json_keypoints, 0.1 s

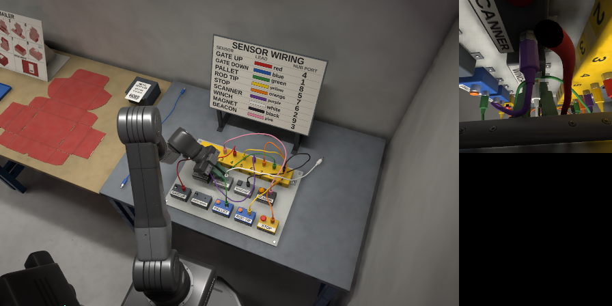R 501 -33 886, -4 -68 -73, 100 -5 0, 13. Base. Camera -119 -367 2116, 49 24 -84, 34 -94 -6
{"arm": {"points": [505.7, 49.0, 973.4, 484.8, -32.0, 885.7, 517.4, -33.7, 885.7]}, "base": [0.0, 0.0, 0.000]}

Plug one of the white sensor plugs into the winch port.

{"arm": {"points": [505.6, 49.8, 974.7, 491.2, -32.3, 887.7, 511.2, -33.4, 887.7]}}
